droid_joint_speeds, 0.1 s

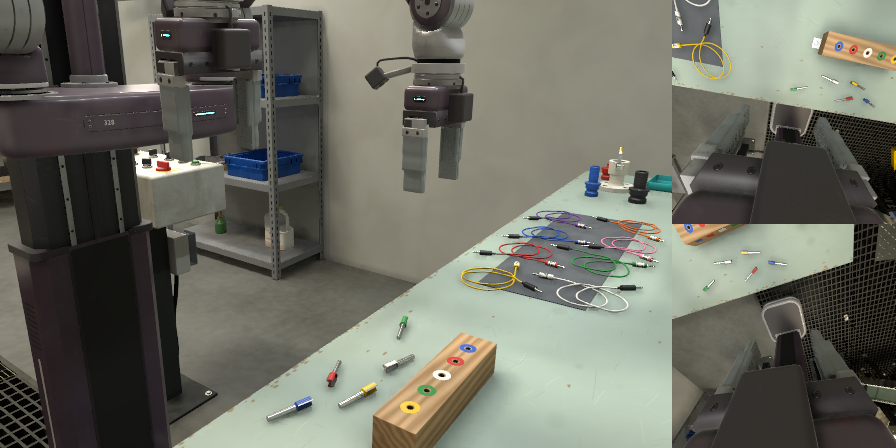R joints -8 20 11 111 4 41 11, 403 -127 294, -5 4 -100, -10 -99 -4, 74. L joints -4 44 6 89 0 41 4, 517 159 223, 0 0 -100, 0 -100 0, 94. Torso joints 867. Camera 844 -507 376, -57 77 -29, 80 60 0

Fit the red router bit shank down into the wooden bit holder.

[0.10, 0.72, 0.02, -0.60, 0.68, 0.20, 0.16, 0.32, 0.00, -0.02, 0.01, 0.03, 0.00, -0.01, 0.00, 0.00, 0.000]
